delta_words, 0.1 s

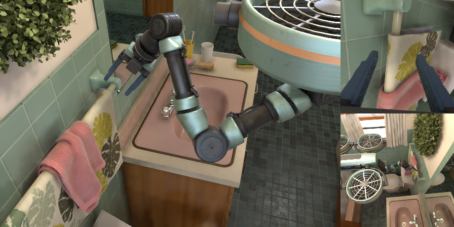R -153 519 731, -58 80 17, 78 60 -20, 60. Camera 1781, -1 65 76, 100 1 0

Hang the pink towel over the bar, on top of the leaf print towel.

R right 33 up 26 near 13 tipaway 2 ccw 3 tipleft 3
